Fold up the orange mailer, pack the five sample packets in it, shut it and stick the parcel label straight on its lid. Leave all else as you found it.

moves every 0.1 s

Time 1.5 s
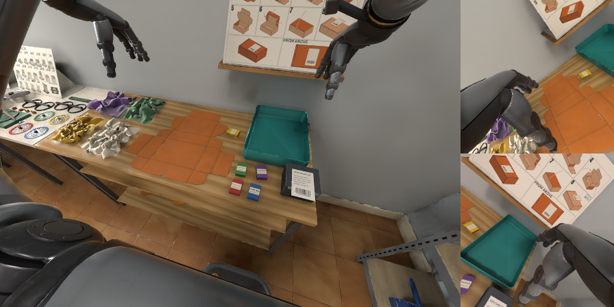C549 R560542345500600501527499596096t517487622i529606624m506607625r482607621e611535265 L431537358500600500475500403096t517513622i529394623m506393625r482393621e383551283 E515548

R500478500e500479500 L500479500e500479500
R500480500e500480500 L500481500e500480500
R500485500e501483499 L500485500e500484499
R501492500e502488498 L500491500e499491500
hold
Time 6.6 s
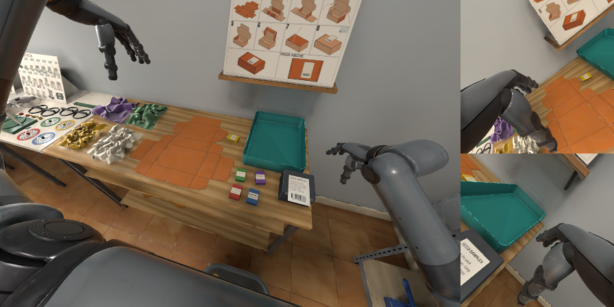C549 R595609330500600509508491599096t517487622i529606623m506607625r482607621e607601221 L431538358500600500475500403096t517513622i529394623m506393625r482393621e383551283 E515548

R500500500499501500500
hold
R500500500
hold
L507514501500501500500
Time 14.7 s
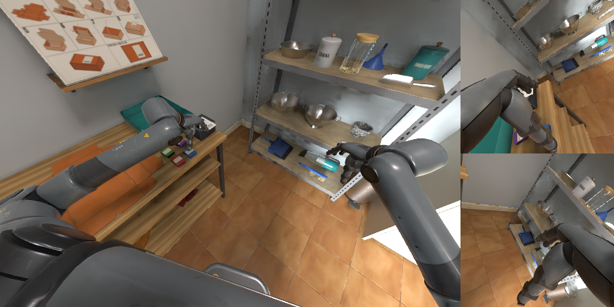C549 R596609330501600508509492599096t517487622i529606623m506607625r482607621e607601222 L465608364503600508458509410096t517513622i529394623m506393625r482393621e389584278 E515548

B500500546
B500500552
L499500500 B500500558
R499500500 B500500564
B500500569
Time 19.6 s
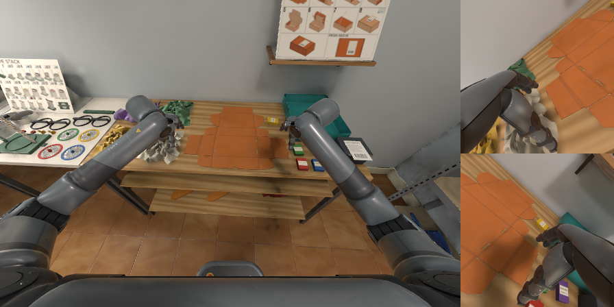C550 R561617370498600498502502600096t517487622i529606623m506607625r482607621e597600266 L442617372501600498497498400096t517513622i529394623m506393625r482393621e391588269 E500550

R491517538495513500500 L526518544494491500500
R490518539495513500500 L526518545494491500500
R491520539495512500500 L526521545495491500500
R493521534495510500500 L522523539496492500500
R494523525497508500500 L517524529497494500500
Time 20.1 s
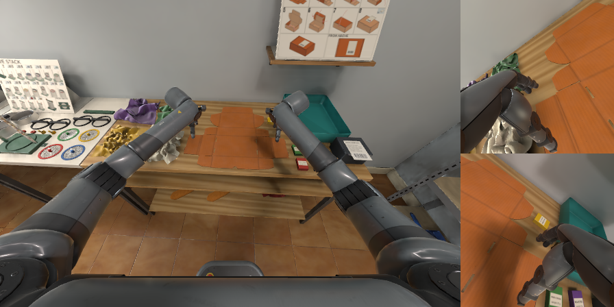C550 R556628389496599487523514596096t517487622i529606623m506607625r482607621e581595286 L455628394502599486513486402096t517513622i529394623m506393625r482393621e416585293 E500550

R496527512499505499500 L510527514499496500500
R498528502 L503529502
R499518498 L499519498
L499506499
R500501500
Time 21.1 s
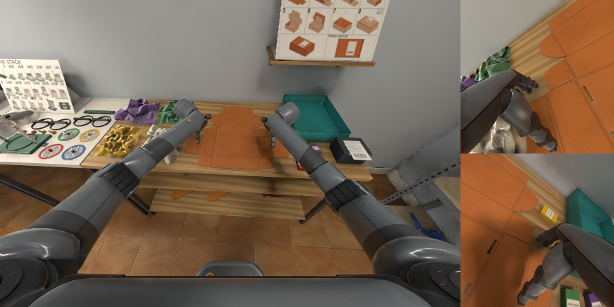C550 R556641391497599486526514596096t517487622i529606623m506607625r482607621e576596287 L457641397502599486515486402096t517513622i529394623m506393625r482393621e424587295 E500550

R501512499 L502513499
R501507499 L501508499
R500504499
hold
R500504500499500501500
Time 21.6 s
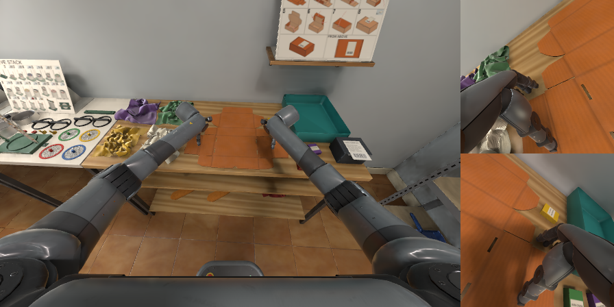C550 R556643391497599487526513596096t517487622i529606623m506607624r482607621e576597287 L457643397502599488515488402096t517513622i529394623m506393624r482393621e425589295 E500550

hold
R500503499 L500503498
R500502493m500499501 L500501492m500500501
R500501485 L499499485
R500500476m500497501 L499499476m500503501
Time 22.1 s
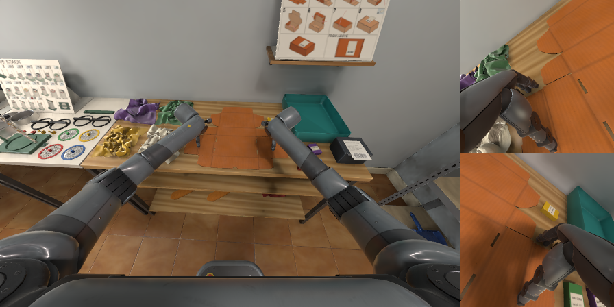C550 R556642386497599488526513596096t517487622i529606623m506609624r482607621e578599284 L457643392502599487515487402096t517513622i529394623m506391625r482393621e422590292 E500550

R499501470m500496501 L498499471
R499501468m500496501e515511478 L498500469e478509482
R499501468e515509477 L498500470m500502500
R499501468 L499501470
R498501468m500497500 L499501469
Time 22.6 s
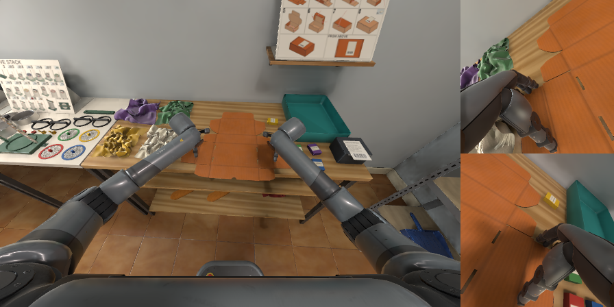C550 R555642370497599488526513596096t517487622i529606623m506607625r482607621e586605271 L457642375502599487515487402096t517513622i529394623m506393624r482393621e410596281 E500550

R498501469 L499501469
R499501469 L499501470
R499501469 L498501470
R499499471m500499500 L499499472499500501500
R500491485 L500491485
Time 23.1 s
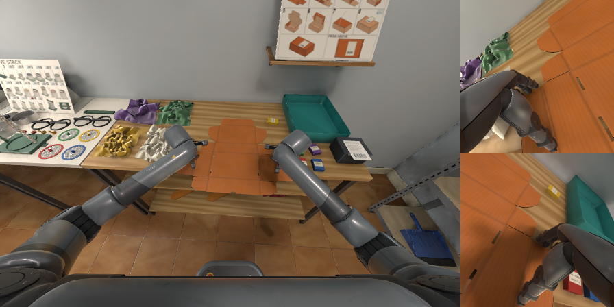C550 R555642354497599487526513596096t517487622i529606623m506605625r482607621e590609258 L456642360502599487515487402096t517513622i529394623m506394625r482393621e403600270 E500550

R500482500m500500501 L501482500
R500479507m500502500 L500478508m500499500
R500480507 L500480508
R500486504 L500487504
hold
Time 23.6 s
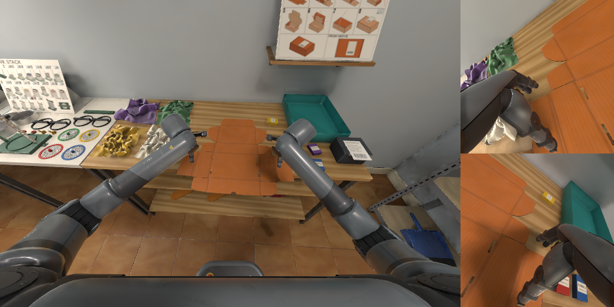C550 R555633356496599487526514596096t517487622i529606623m506607625r482607621e590608262 L456633362502599486516486402096t517513622i529394623m506393625r482393621e403597273 E500550

L500499500
hold
hold
hold
R506489518499507517500t500505501i499495501m500494500r500495500 L514497489502511499500e493498495
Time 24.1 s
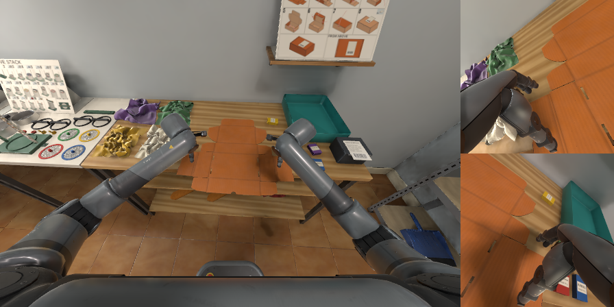C550 R555633356496599487526514596096t517487622i529606623m506607625r482607621e590608262 L456633362502599487516486402096t517513622i529394623m506393625r482393621e403597273 E500550

R511478537499514534500t500511502i499489501m500489500r501489500 L529494479505523499500e489498490
R514474543499517539500t500511501i499489501m500488500r501488500 L534495476506526499500e490500489
R514475542498517539500t500512501i499488500m500488500r501488500 L534495476506526499500
R512477541498518539500t500512500i499488500m500488500r501488500 L534496476506525499500
R510482537496521537500t500512500i499489500m500488500r501488500 L532497478507522499500
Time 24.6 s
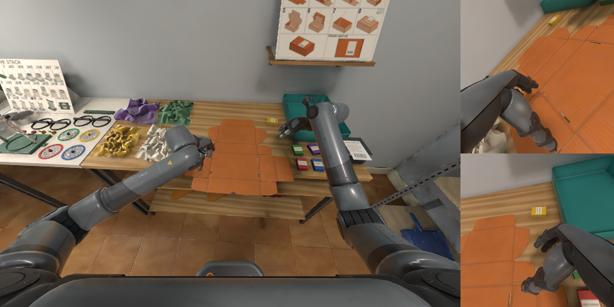C550 R559619380426567497535543583065t517505624i527586625m506588625r484588621e582605273 L475630349499600499466499406096t517513622i529394623m506393625r482393621e398597269 E500550

R506494529489527530500t500503500i500499500m500499500r501494500 L530503483507514499500
R502506521481531524500t500514499i500493499m500496499r500496500 L529509487507506499500
R501512517477532521500t500503500i500497500m500497500r500498500 L529511489507503499500
R500513516476533520500t500508500i500495500 L529511489507503500500
R499512516476533520500t500497500i500501500 L529511489507502500500
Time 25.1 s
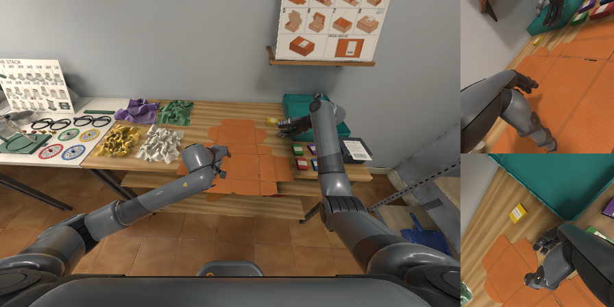C550 R560621391410535525543581540050t517515624i527580625m506582624r484582621e573603281 L490633342501599511455510411096t517513622i529394623m506393625r482393621e403603266 E500550

R499511515476532520500i500501500m500499500 L529512489508502499500
R499511515476532521500i500501500 L529512490508503499500
R498511514478530519500 L527511490507503500500
R498512509487518511500 L516511494504502500500
R499512503496506503500 L505512498e501502498
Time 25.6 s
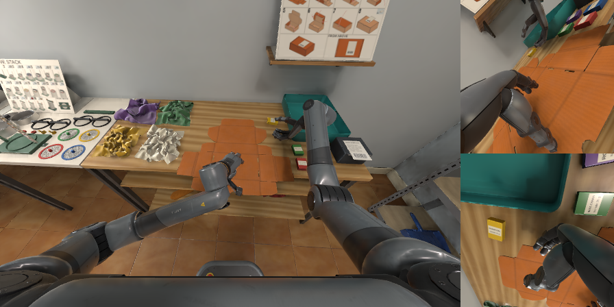C550 R559628400423522560517598487052t517512624i527581625m506581624r484582621e565600287 L504640338502597524452522415096t517513622i529394623m506393625r482393621e411609264 E500550

R500513500 L500512499e499500498
R500513500500500500500 L499511500e500501497
R501513500 L499512500e500502496
R501512500 L500511500e500502497
R500508499 L500507500
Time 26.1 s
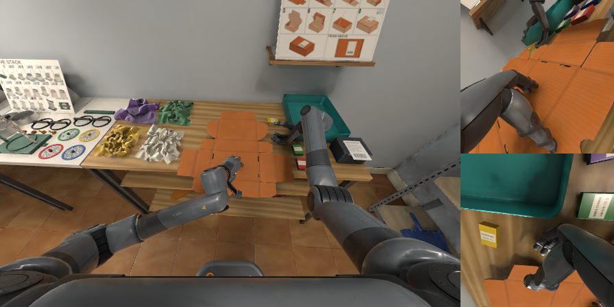C550 R559635400423522560517598487052t517512624i527581625m506581624r484582621e565600287 L504645338502597524452522415096t517513622i529394623m506393625r482393621e411610263 E500550

hold
R500500501
hold
R498500501
R488500502e501502498
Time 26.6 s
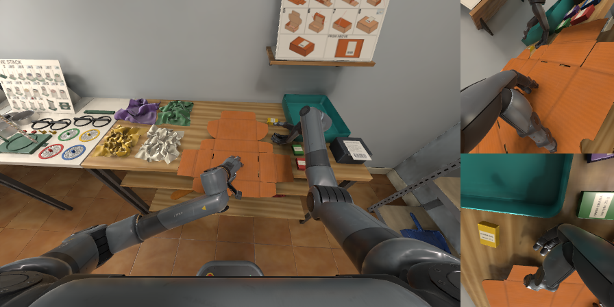C550 R558635400423522560517598487052t517512624i527581625m506581624r484582621e564600287 L504645338502597524452522415096t517513622i529394623m506393624r482393621e411610263 E500550

R477500504e501502498
R473501505e499502499
R472501505e499501500 Lt501500500
R472500505e496500501
R472500505e496499502
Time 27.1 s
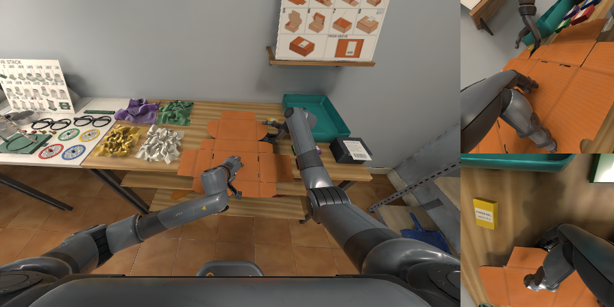C550 R543635403423522560517598487052t517512624i527581625m506581624r484581621e564601287 L504645338502597524452522415096t517513622i529394623m506393624r482393621e411610263 E500550

R472500505e497498502
R475500504501499500500e496500501 L500503501498500500500t501500500
R484499500509495502500e498508492 L500503502492499501500m500501501
R495498496519492505500e503515483 L500504504485499503500
R501497495523490506500e506515481 L501505505480500504500
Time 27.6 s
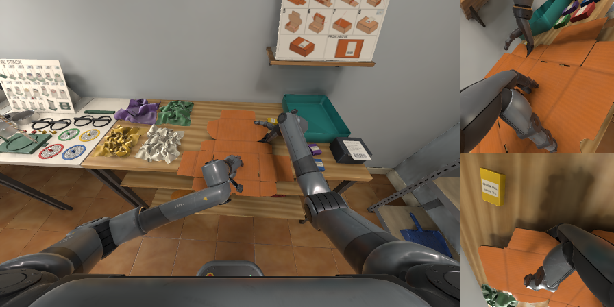C550 R534634403417507556513599507052t517512624i527581625m506581624r484582621e563604284 L504645339500599511452510413096t517513622i529394623m506393624r482393621e413609267 E500550

R502495494523489504500 L501506503480500503500
R501487492524489500500 L500508501486500502500
R500479489524489497500r500497499
R500484492516493497500
hold
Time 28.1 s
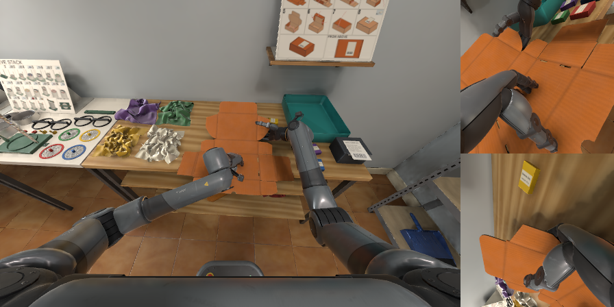C550 R534626398409491541511589544053t517512624i527581625m506582625r484583621e566610276 L504644340500600500452500412096t517513622i529394623m506393624r482393621e415607273 E500550

Rr500497500
R500501502m500499500
Rr500496500
Lm500500502
Lt513502500
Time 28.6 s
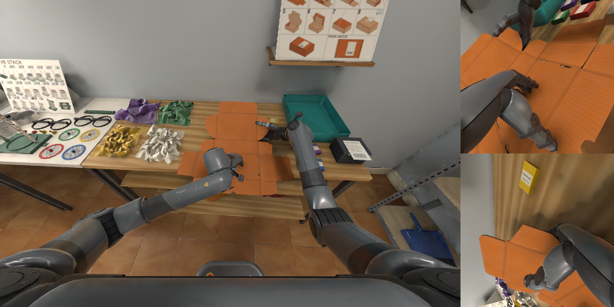C550 R534626398409491541511589544052t517512624i527581625m506581625r484582621e566610276 L504644340500600500452500412096t517513622i529394623m506393624r482393621e415607272 E500550

Ri500499500 Lt515512495
Lt514515493
Rr500496500 L500512499t514512492
Lt515506494
Lt515503495
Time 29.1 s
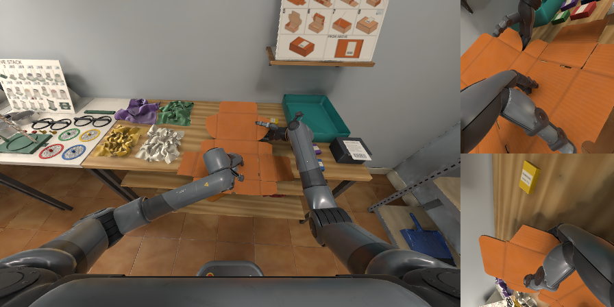C550 R534626398409491541511589544052t517512624i527580625m506581625r484582621e566610276 L504644340500600500452500412096t541528613i529394623m506394624r482393621e415607273 E500550

Lt515500496
Lt515500495
Lt515499495
Lt515499494
Lt514499493
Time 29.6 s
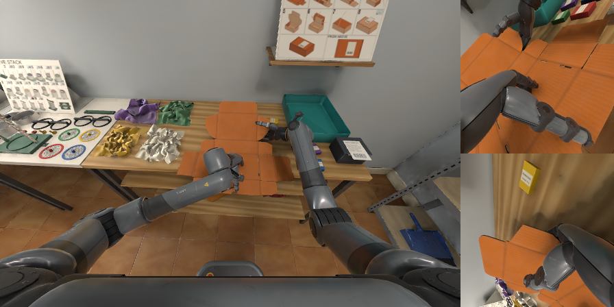C550 R534626398409491541511589544052t517512624i527580625m506581625r484581621e566610276 L504644340500600500452500412096t567523607i529394623m506394624r482393621e415607273 E500550

Ri500501500 Lt513501491
Rr500496499 Lt513501490
R501499500502499500500 Lt513499491
R500489491512495497500 Lt513498491
R499479481522492493500 Lt512498490
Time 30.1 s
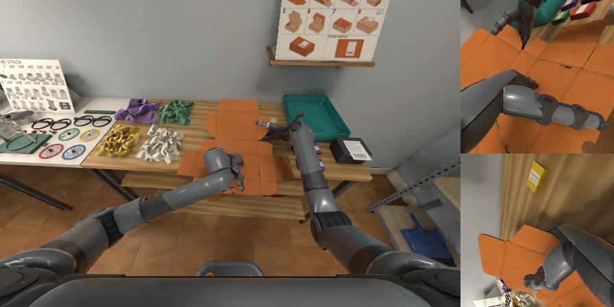C550 R534622394407490535512582556052t517512624i527581625m506581625r484581621e567611274 L505644340500600500452500412096t589519594i529394623m506394624r482393621e415607272 E500550

R499476475523492494500 Lt511500488
R499478472520492497500i500499500 Lt511499488
R500483470518492498500 L499513498495501502500t510498488
R500488468517493497500r500496500 L499514498497501501500t510497488
R499493466515493497500 L498517497502500498500t509498486
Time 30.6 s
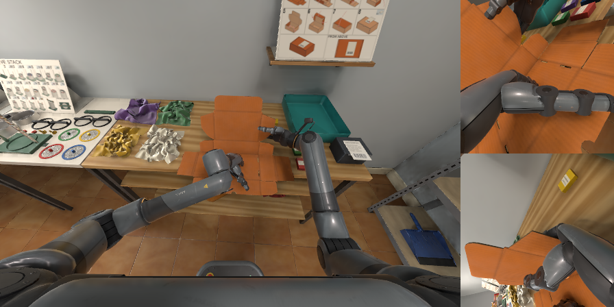C550 R533612377402488518508555583052t517512624i527581625m506581625r484581621e569618259 L504644340501600503452504412096t606513577i529394623m506394625r482393621e415607272 E500550

R499498465514492497500 L497521496508500495500t508497487
R499504465515493496500 L497522497510500494500t508498486
R499509465517494495500 L497522498510500494500t507495487
R499514466520496493500r500498500e505504468 L497522499510500494500t507495487
R499518468524497492500e507502468 L498521500509500494500t506495486
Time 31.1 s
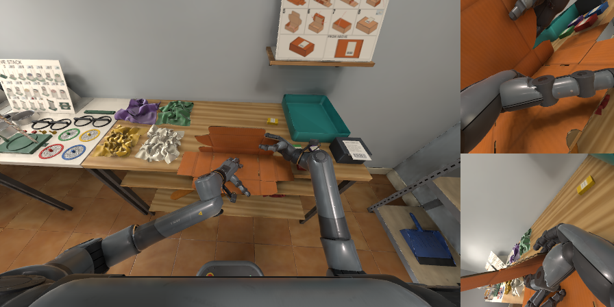C550 R532615357400496505504523597052t517512624i527581625m506581625r485579621e570622243 L504649339516594530455534418095t618503558i529393623m506390624r482393621e411613255 E500550

R499523471527498492500r500499500e500503472 L498520501509500495500t505495486
R499527474529499492500e499502476 L498519501509500495500t504499484
R498527477530501488500r500500499e498500479 L499516501504500497500t503497484
R498525481528502485500e497500482 L499512501500500500500t502497487i500503502
R498517490517502489500r500501500e498500490 Lm500506502
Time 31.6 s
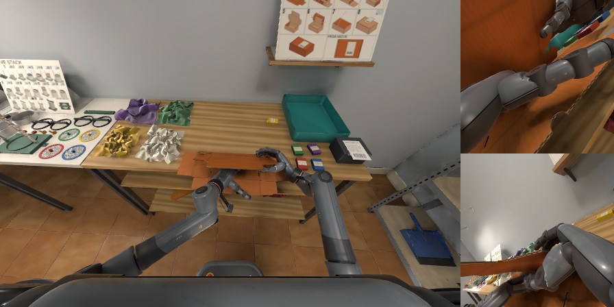C550 R530626344401513507503472596052t517512624i527581625m506581625r484581621e570622230 L504652339524587544458550424091t624497537i529390622m506388624r482392621e414618242 E500550

R500507500502500497500r500499500
R503495511485498508500 L499508502495499502500
R504485521472497515500 L499507502493499503500
R504478530465498515500 L499503503488500506500
R503476535464500511500 L500500503483500509500m500506502
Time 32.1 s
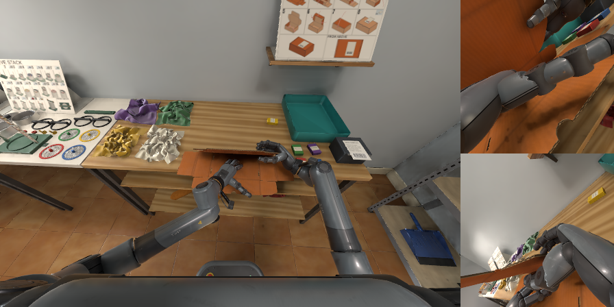C550 R531619352400499503502508600052t517512624i527581625m506581625r484581621e576621235 L504651339520591536456542420089t624496534i529392623m506389624r482393621e412616247 E500550

R503479539466502509500 L500498503480500511500
R503484543469504509500 L500498503478500512500
R503491546474506508500 L501498504477500513500
R503499547479508506500r500499501 L502499504477500512500i500499500
R503506548481509504500r500500501 L501502502481500510500i500497499m500505502
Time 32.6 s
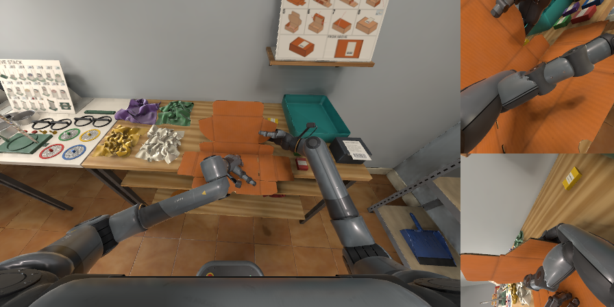C550 R533612375402487515506555583052t517512624i527581625m506581625r484580621e583615255 L504645340503600506452507412087t624496534i529394624m506390624r482393621e413608269 E500550

R502510544482508503500r500501500 L500505501486500507500i500499500m500503502e508490522
R502507528488506502500 L500508500490501504500
L499510499493501503500
hold
R500502502
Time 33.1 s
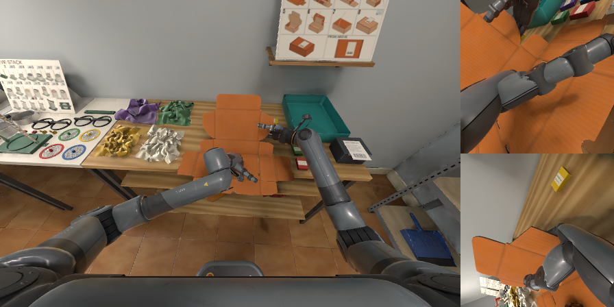C550 R533614385404487524509566575052t517512624i527581625m506581625r484582621e581612264 L504644340499600500452500412088t624496534i529394624m506389624r482393621e414605274 E500550

hold
R504502502 Lt496506516m500504500
R522502501499500500500 L499506499t480516546m500504500
R541502500 L500500498t455520566m500505501
R549502499499500500500 L500494499t427514565m500507502
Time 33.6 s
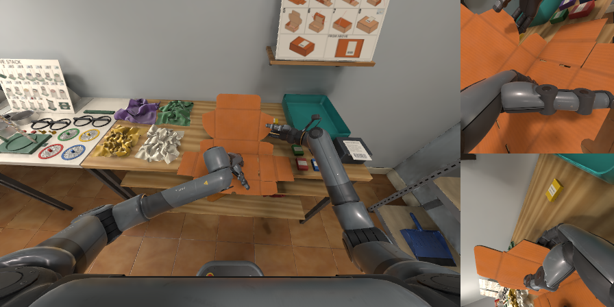C550 R545614384404487524510567574052t517512624i527581625m506581625r484582621e584611262 L504643339498600498452497413096t594515590i529394624m506390624r482393621e414605273 E500550

R548501497498501500500 L500489500497501501500t413501544m500507502
R541501489494503501500 L497486503499504500500m500502501
R533502479489507503500 L494486506500509500500m500499500
R523504466482512505500 L489488510500516499500t489497501
R515504455476515506500e512507449 L487488514500521498500m500498499
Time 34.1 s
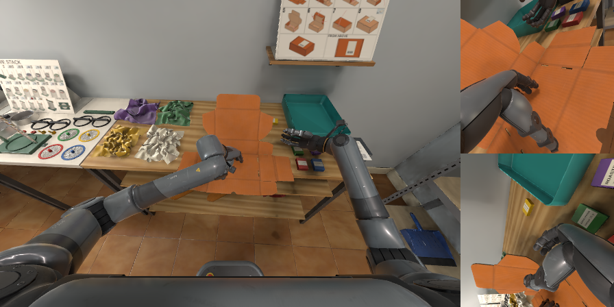C550 R564616373409489540515582555052t517512624i527581625m506581625r484582621e593610251 L500637342498600497436496423096t518513622i529394624m506394625r482393621e410600277 E500550

R512503450474516507500 L486489516501523498500
R512503451474517507500 L485489516502523498500
R512504452474517507500 L485489516501522498500
R511503455476515506500 L487490515501521498500
R506502472485509504500 L493493510501513498500
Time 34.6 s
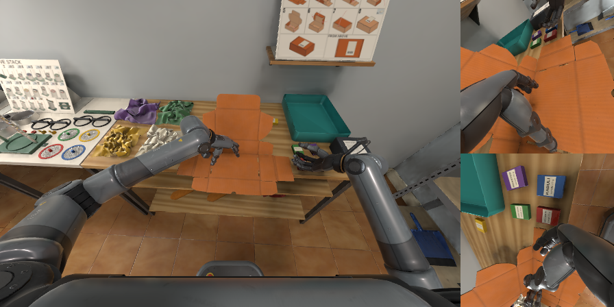C550 R571618348427505568514599508052t517512624i527581625m506581625r484582621e597609226 L493631351500600500411500455096t517512622i529394624m506393624r482393621e403589282 E500550

L497498503
hold
R500500501
hold
Re513490498
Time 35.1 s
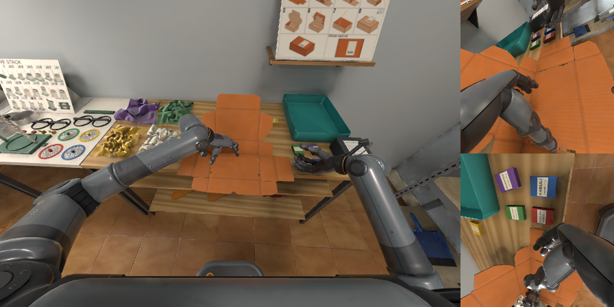C550 R571618348427505568513599506052t517512624i527581625m506581625r484582621e598609224 L493631351500600500410500456096t517512622i529394624m506393624r482393621e403588283 E500550

Re525478496
R500501499e528473497
R501501499e527471498
R501501499499500500500e525470500 L500500500
Re524468502
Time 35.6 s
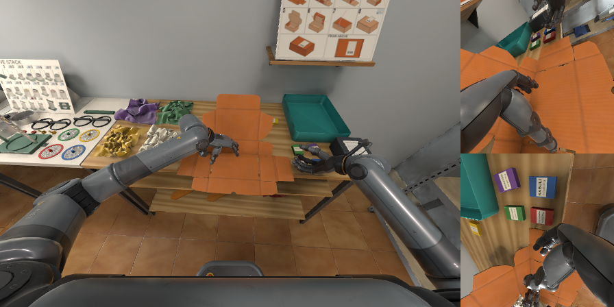C550 R571618348427506568513599506052t517512624i527581625m506581625r484582621e611595223 L493631351500600500410500456096t517512622i529394624m506393624r482393621e403588283 E500550

Re522467503
R499502495t500503500i500497500m500497500r500497500e517471499 L500500501500502500500
R493508477501500501500t500509500i499491500m500491500r501491500e507482481 L501501504500507500500
R486512460502500502500t500504500i500498500m500499500r501494500e497493463 L502502507500512500500
R482513452502500502500t501515498i499492499m500496499r501494500e490497456 L503501508500514500500
